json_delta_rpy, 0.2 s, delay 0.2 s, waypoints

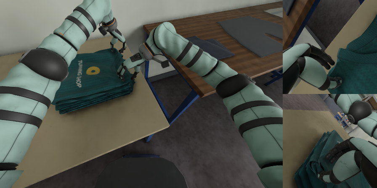R 511 59 95, -9 28 -95, -34 89 30, 29, tips 13 19 104, 18 60 105, 3 60 105. L 712 136 94, -2 41 -91, -38 84 38, 29, tips 13 -19 104, 18 -60 105, 3 -60 105. Base. Head 0 40. Camera 233 0 406, 53 0 -85, 0 -100 0

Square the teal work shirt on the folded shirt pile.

{"right": {"position": {"x": 4.1, "y": -12.0, "z": 12.0}, "rotation": {"roll": -3.9, "pitch": -1.5, "yaw": 0.1}, "thumb": {"thumb_x": -0.1, "thumb_y": -0.1, "thumb_z": -0.2}, "index": {"index_x": 0.0, "index_y": 0.3, "index_z": 0.1}, "middle": {"middle_x": 0.3, "middle_y": 0.1, "middle_z": -0.2}}, "left": {"position": {"x": 3.5, "y": -10.8, "z": 11.6}, "rotation": {"roll": -4.1, "pitch": -2.8, "yaw": -0.9}, "thumb": {"thumb_x": -0.1, "thumb_y": -0.1, "thumb_z": 0.0}, "index": {"index_x": 0.0, "index_y": 0.1, "index_z": 0.0}, "middle": {"middle_x": -0.1, "middle_y": -0.4, "middle_z": 0.6}}, "base": {"forward": 0.1, "left": -0.3, "turn_left": 0.0}}
